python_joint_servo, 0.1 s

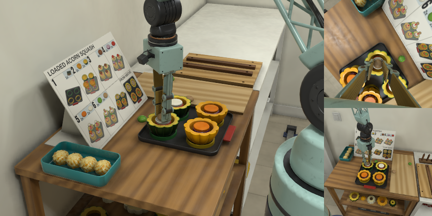R joints 58 39 128 0 13 -81, 348 -503 90, 0 0 -100, 40 -92 0, 34. Torso joints 228. Base. Camera 424 618 713, -6 -88 -48, -100 7 0
arm.servo_j([1.007, 0.675, 2.232, -0.005, 0.234, -1.409])
arm.gripper.move(0.034)
torso.move(0.228)
base.move(0.000, 0.000, 0.000)

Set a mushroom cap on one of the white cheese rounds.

arm.servo_j([1.007, 0.675, 2.231, -0.004, 0.236, -1.411])
arm.gripper.move(0.050)
